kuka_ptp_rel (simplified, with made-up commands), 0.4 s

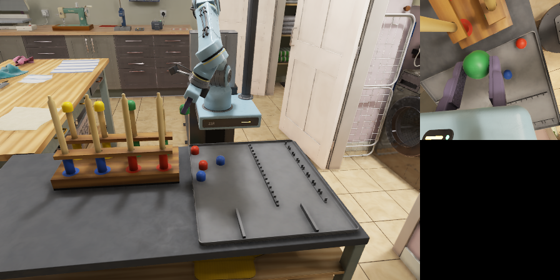R joints 26 30 21 90 -63 84 -91, 562 -185 1106, -10 -42 -90, -97 24 0, 32. Torso joints 549. Base. Camera 1456 -221 1478, -86 11 -49, 12 99 1

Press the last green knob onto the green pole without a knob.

PTP_REL {A1 5.22, A2 -4.57, A3 -1.05, A4 1.73, A5 2.01, A6 -0.90, A7 -6.66}
GRIP(0.0)
